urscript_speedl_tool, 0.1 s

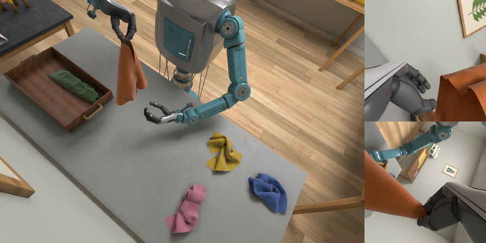R -130 463 546, 23 34 -91, 97 0 24, 0, tips 12 38 125, 20 45 124, 4 47 125. L -59 804 504, -83 -29 48, 51 -2 86, 24, tips 15 -28 124, 21 -67 125, 4 -68 125. Base. Camera 1792, 10 87 48, 99 -12 0

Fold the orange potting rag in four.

speedl(in_tool([0.007, 0.030, -0.022, -0.19, 0.00, -0.07]), a=5) # right
rq_move(254) # right
set_thumb([0.000, 0.000, 0.000]) # right
set_index([0.000, 0.000, 0.000]) # right
set_middle([0.000, 0.000, 0.000]) # right
speedl(in_tool([0.023, 0.020, 0.044, -0.41, 0.08, -0.13]), a=5) # left
rq_move(187) # left
set_thumb([0.000, 0.000, 0.000]) # left
set_index([0.000, 0.000, 0.000]) # left
set_middle([0.000, 0.000, 0.000]) # left
set_base([0.000, 0.000, 0.00])
